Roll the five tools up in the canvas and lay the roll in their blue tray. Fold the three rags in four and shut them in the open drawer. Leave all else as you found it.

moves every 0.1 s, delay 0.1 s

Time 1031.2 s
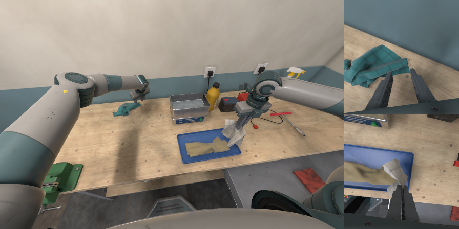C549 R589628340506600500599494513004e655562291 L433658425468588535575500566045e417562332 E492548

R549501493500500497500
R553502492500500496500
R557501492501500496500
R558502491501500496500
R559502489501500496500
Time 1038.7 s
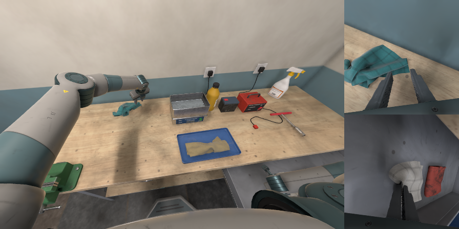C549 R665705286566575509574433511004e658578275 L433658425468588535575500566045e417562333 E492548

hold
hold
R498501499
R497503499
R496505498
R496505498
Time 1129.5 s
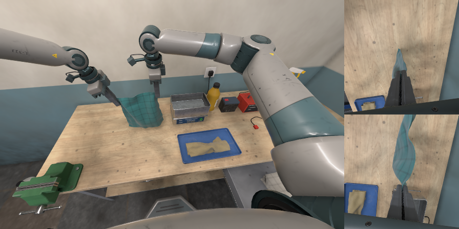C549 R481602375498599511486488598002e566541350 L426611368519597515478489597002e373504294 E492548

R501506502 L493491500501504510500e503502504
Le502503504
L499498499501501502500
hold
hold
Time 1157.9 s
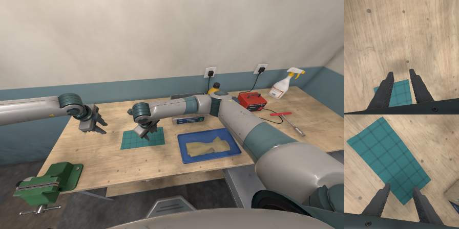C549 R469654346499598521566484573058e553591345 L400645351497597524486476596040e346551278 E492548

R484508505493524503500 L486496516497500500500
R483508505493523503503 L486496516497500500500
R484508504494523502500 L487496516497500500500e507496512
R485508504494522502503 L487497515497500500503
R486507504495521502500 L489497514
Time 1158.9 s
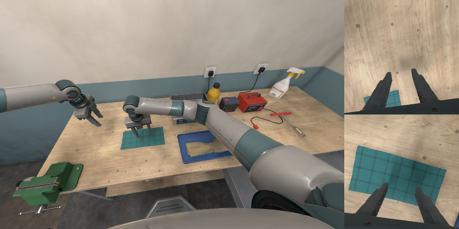C549 R456661350501600503597498523070e540600340 L388644364498599515486485598050e349549284 E492548

L498498504
R499500499499503500503
hold
L501498499
hold
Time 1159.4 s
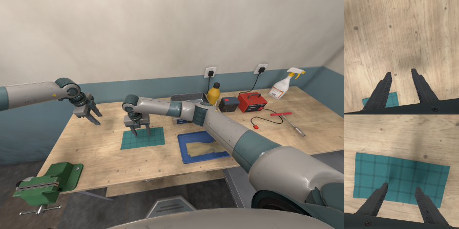C549 R454662350501600500599499514070e538601339 L387643366498599514486486598050e350549285 E492548

hold
hold
hold
R501503499
R500507499
R500512499
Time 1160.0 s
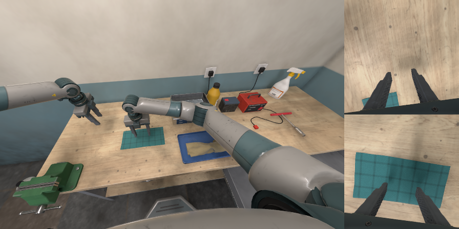C549 R454663350501600500599499514073e538601339 L387643366498599514486486598050e350549285 E492548

R500515499
R500517498
R500517498
R500514498501500501500
R500511499
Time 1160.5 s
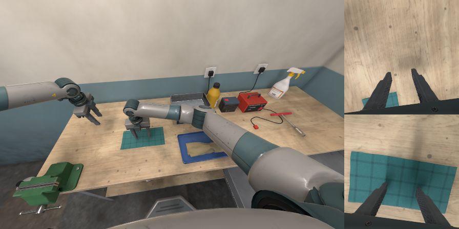C549 R453670350501600499599499514073e537604337 L387643366498599514486486598050e350549285 E492548

R501506499
R501503499
hold
hold
hold
hold
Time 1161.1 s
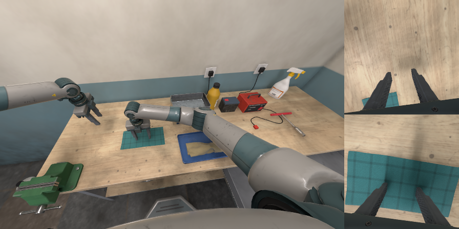C549 R453672350500600500599500514073e537606336 L387643366498599514486486598050e350549285 E492548

R501500499
R501502499
R501503499
R501504499
R501504499500500500497
R501504499500500500492
hold
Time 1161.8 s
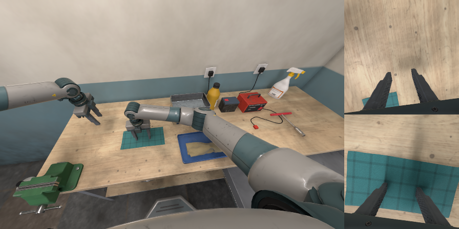C549 R453673350500600500599500514071e537606336 L387643366498599514486486598050e350549285 E492548

R502504499500500500496
hold
R502504499500500500494
R502503499
R502503499500500500495
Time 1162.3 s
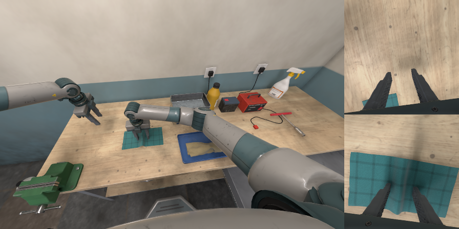C549 R453673350500600500599500514056e537606336 L387643366498599514486486598050e350549285 E492548

R502504499
R502504499500500500494
hold
R502503499500500500496
hold
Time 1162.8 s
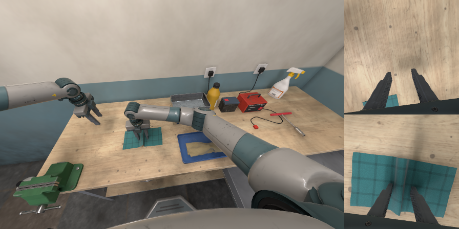C549 R453673350500600501599500514046e537606336 L387643366498599514486486598050e350549285 E492548

R502504499500500500494
hold
R502504499500500500495
hold
R502503499500500500494
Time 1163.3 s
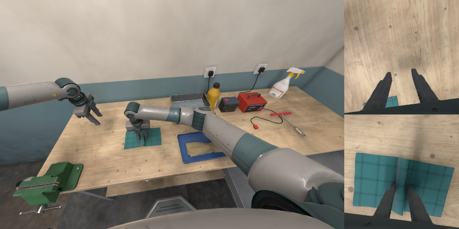C549 R453673350500600501599500514032e537606336 L387643366498599514486486598050e350549285 E492548

hold
R502504499500500500495
hold
R502504499500500500495
hold
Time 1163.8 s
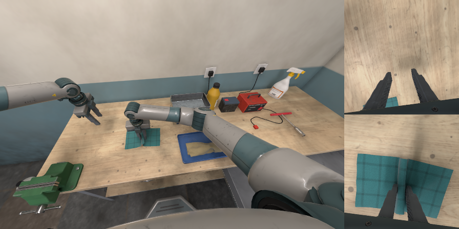C549 R453673350500600501599500514022e537606336 L387643366498599514486486598050e350549285 E492548

R502504499500500500494
hold
R502503499500501500493
R502504499499501500493
hold
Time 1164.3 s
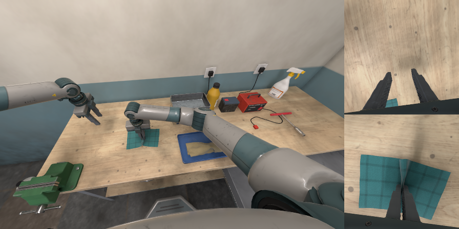C549 R453673350500600501599500514005e537606336 L386643366498599514486486598050e350549285 E492548

hold
R502503499
hold
R502504499
hold
hold
R502503499
hold
R502504499
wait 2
R502503499
hold
R502504499
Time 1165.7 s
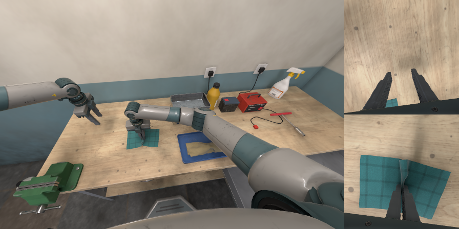C549 R453673350500600500599500514005e537606336 L387643366498599514486486598050e350549285 E492548

hold
hold
hold
R502503499
hold
R502504499
hold
hold
hold
R502503499
hold
R502504499
hold
hold
R502503499
hold
R502504499
hold
hold
hold
R502503499
hold
R502504499
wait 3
R502503499
hold
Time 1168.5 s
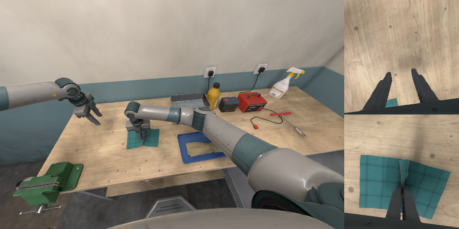C549 R453673350500600500599500514005e537606336 L387643366498599514486486598050e350549285 E492548

R502504499
hold
hold
hold
R502503499
hold
R502504499
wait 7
R502497499
R502494499500500499500
R502488500
R501483500
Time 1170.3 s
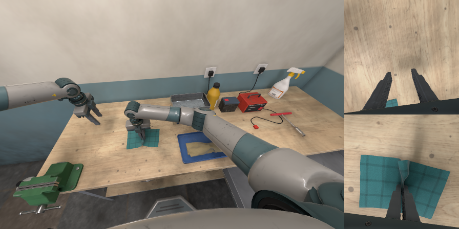C549 R453672350500600500599500513005e537606336 L387643366498599514486486598050e350549285 E492548

R502479499501499500500
R502478498
R502475499
R501472500
R501469500
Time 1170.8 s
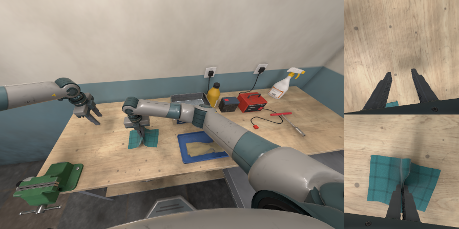C549 R453665350500600501599500514005e537603338 L387643366498599514486486598050e350549285 E492548

R501467499
R501466498e496480508
R501464499e497473511
R501465499e498467513
R501466499e498470511
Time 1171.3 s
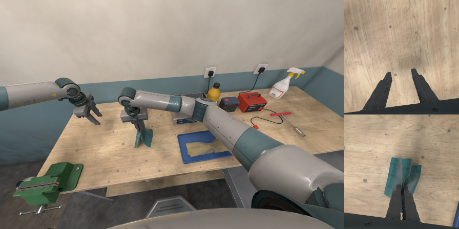C549 R453650350500600501599500514005e537596341 L387643366498599514486486598050e350549285 E492548

R501468499e498470510
R501471499499500500500e497470509
R502476499e499473508
R502481499
R502488499
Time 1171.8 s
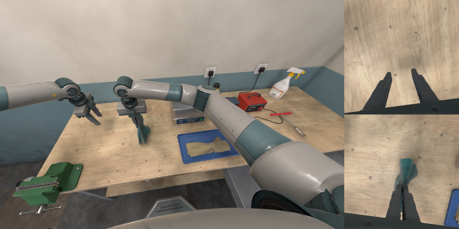C549 R453638350500600500599500514005e537583346 L387643366498599514486486598050e350549285 E492548

hold
R501497499
hold
hold
hold
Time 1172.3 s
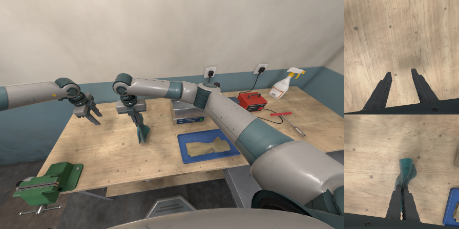C549 R453636350500600500599500514005e537581346 L387643366498599514486486598050e350549285 E492548

hold
hold
hold
hold
hold
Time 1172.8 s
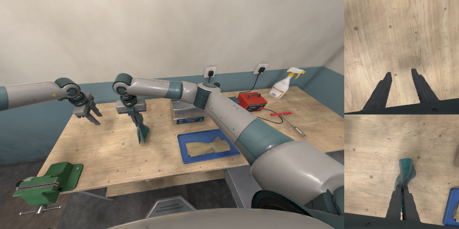C549 R453636350500600500599500514005e537581346 L387643366498599514486486598050e350549285 E492548

hold
hold
hold
hold
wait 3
B495500500
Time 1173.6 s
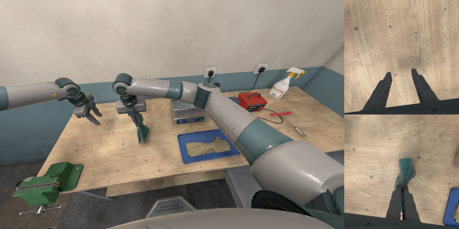C549 R453636350500600500599500514005e537581346 L387643366498599514486486598050e350549285 E492548

B483500500
B467500500
B453500500
B443500500
R502497495501500500500 B439500500
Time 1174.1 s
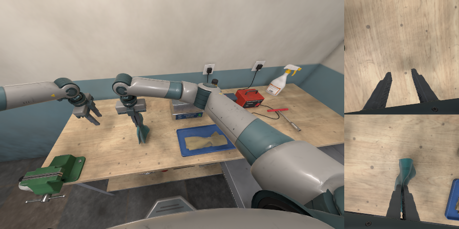C549 R453636349500600500599500514005e537580347 L387643364498599514486486598050e349549285 E492548

B440500500
B446500500
B457500500
B472500500
B488500500
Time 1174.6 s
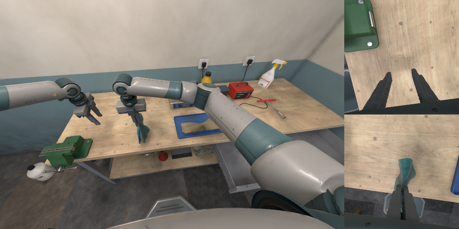C548 R453636351501600501599499514005e536581349 L386643367498599514486486598050e350549288 E492548

hold
hold
hold
hold
hold
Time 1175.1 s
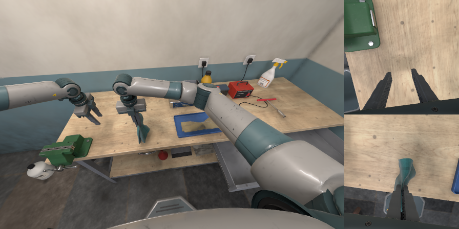C549 R453636350501600500599499514005e537581345 L387644365498599514486486598050e350549284 E492548

hold
hold
hold
hold
hold
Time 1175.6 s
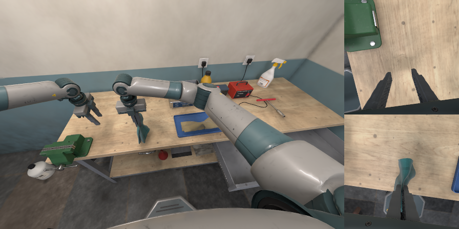C549 R453636350501600500599499514005e537581346 L387643366498599514486486598050e350549285 E492548

R501498498
hold
hold
hold
R511499496
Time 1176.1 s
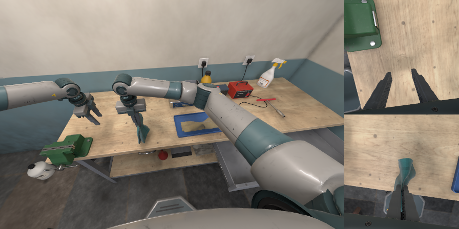C549 R453636350501600500599499514005e537581346 L387643366498599514486486598050e350549285 E492548

R521499491e519496505
R533499486e531491508
R539499484499500500500e537490508
R544499481e540498505
R547498481
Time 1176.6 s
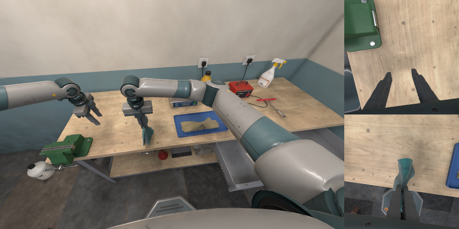C549 R463636346500600500599500514005e545578348 L387643366498599514486486598050e350549285 E492548

R550498479
R552498479498501500500
R553499478e550495500
R554499478e552486500
R554499478498500499500
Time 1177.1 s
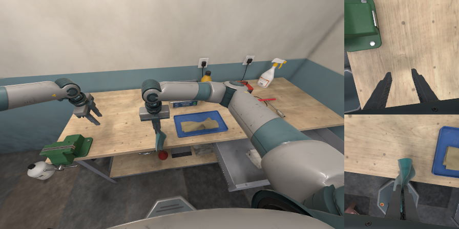C549 R483636338500600499599500514005e565580349 L386643366498599514486486598050e350549285 E492548

R554499478
R552500479497500499500
R551501480
R551503480497500500500
R552506480496500500500
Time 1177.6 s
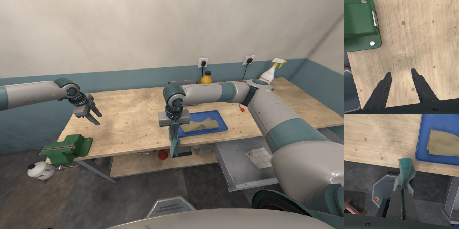C549 R504636330500600497599500514005e585577346 L386643366498599514486486598050e349549285 E492548

R553510479495500499500
R553514479495500499500
R552517480495500499500
R550519481495500499500
R548520484496500499500
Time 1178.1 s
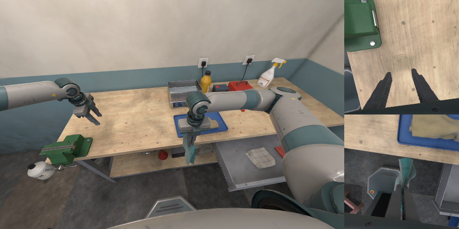C549 R525641322500600491599501514005e607580337 L386643366498599514486486598050e349549285 E492548

R546521486496500499500
R543522489
R540523491
R538525494
R536528495501500500500
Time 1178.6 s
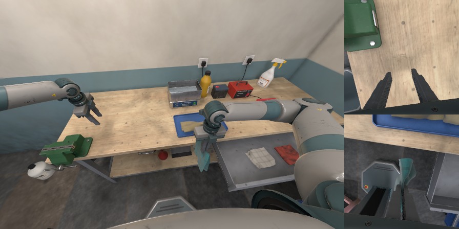C549 R542649317501599486599501514005e626582324 L386643366498599514486486598050e349549285 E492548

R536532497
R534535497502500501500
R533536498502500501500
R531536497503500502500
R528534498
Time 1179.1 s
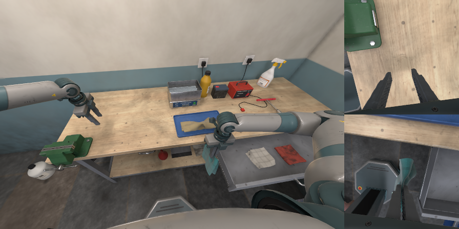C549 R558664316500599488599501514005e639584310 L386643366498599514486486598050e349549285 E492548

R526531498502500502500
R521526499502500501500
R517520499502500501500
R510513499
hold
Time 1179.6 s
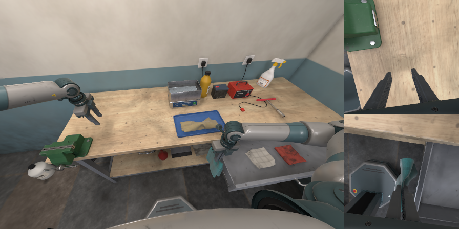C549 R567676316498600490599503514005e646585300 L386643366498599514486486598050e349549285 E492548

R502501499
hold
hold
hold
hold
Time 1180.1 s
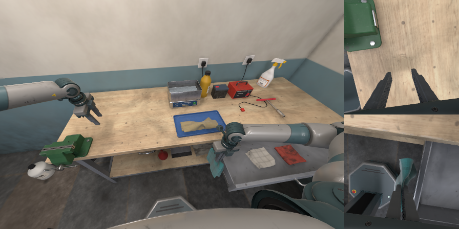C549 R568677316498600491599503514005e647585298 L386643366498599514486486598050e349549285 E492548

R499499499
hold
hold
hold
hold
R506500500
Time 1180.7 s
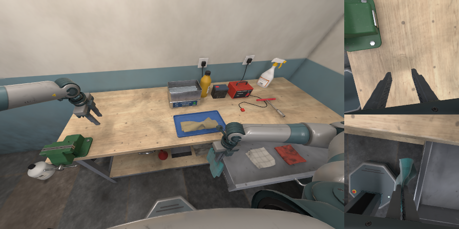C549 R567677316498600491599503514005e647585298 L386643366498599514486486598050e349549285 E492548

R512501500
R520502501501500501500
R524502502
R527502503
R528503503501500500500
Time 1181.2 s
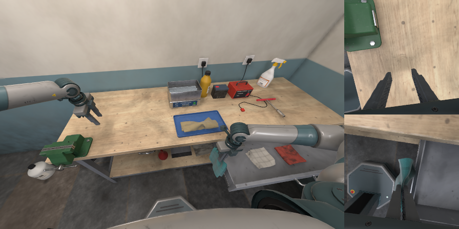C549 R574678316497600491599504514005e650582294 L386643366498599514486486598050e349549285 E492548

R528504503
R528504503
R526504503501500500500
R524504503502500499500
R523505502
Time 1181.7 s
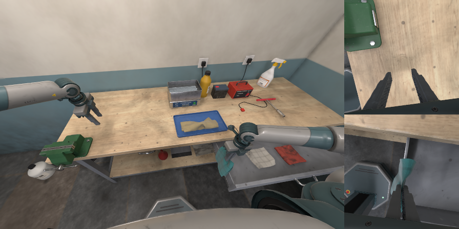C549 R585680318497600492599504514005e655577287 L386643366498599514486486598050e349549285 E492548

R521506502503500498500
R521507502
R520508502503500498500
R520508502
R519509502502500498500
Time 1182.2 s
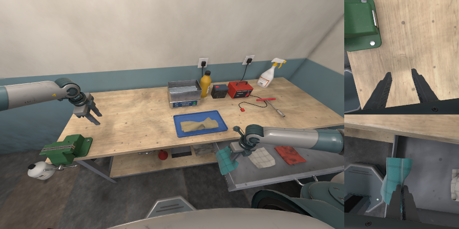C549 R594683319499600496599501514005e657575282 L386643366498599514486486598050e349549285 E492548

R519510502
R518512501502500499500
R517514501
R516516501502500500500
R515517502502500500500
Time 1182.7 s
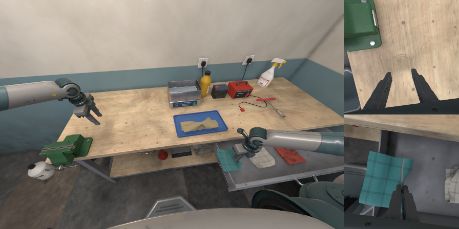C549 R601688320501600498599500514005e658574280 L386643366498599514486486598050e349549285 E492548

R515517502502500500500
R515516501502500500500
R515515501502500501500
R516513501501500503500
R517513501500500505500
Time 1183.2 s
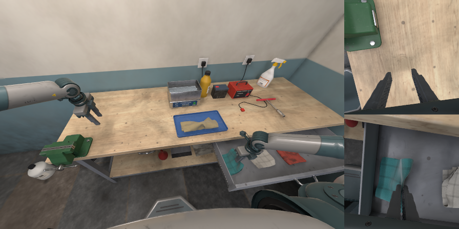C549 R608695321500600500599500514005e659575278 L386643366498599514486486598050e349549285 E492548

R516512501500500507500
R516512501499500509500
R516511501499500511500
R516511502498500512500
R515510502498500512500
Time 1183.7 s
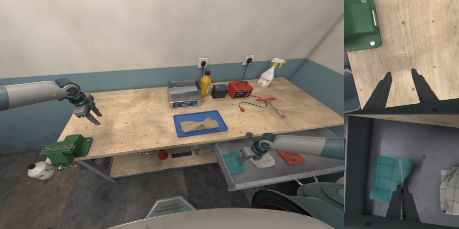C549 R615701322488599498598512514005e660573276 L386643366498599514486486598050e349549285 E492548

R514509502498500513500
R514508502499500513500
R515507502499501514500
R515507502498500514500
R514507501498500515500
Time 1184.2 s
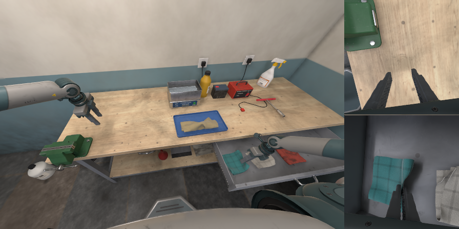C549 R621705323470595496594531513005e660574275 L386643366498599514486486598050e349549285 E492548

R513506501498500515500
R512505502499500514500e494517507
R510504502499500512500e493516509
R508503501499500510500
hold
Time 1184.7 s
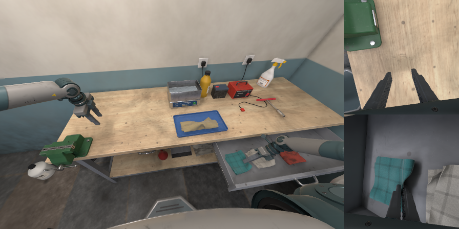C549 R626708324451587493586549512005e658580277 L386643366498599514486486598050e349549285 E492548

hold
hold
hold
R498498499500500500505
R497498499500500500511
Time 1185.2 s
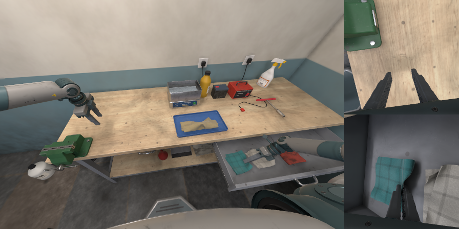C549 R627708324448585493584553512006e657583278 L386643366498599514486486598050e349549285 E492548

R496497499
R495497499500500500506
R495497498
R495496498500500500505
R497495498
